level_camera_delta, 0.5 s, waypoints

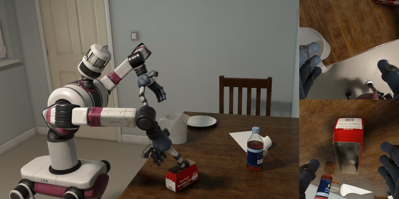R 49 619 1168, 37 91 20, -68 12 73, 99, tips 0 -59 146, 23 58 147, 0 58 147, -23 58 147. L -8 474 1561, 33 88 -33, -71 0 -71, 95, tips 0 57 145, 23 -55 147, 0 -55 147, -23 -55 147. Camera 1488, -2 29 96, 100 6 0

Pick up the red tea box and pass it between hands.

R508520505500501500501t500503500i500500500m500500500r500500500 L500500500500500500501t500500500i500500500m500500500r500500500
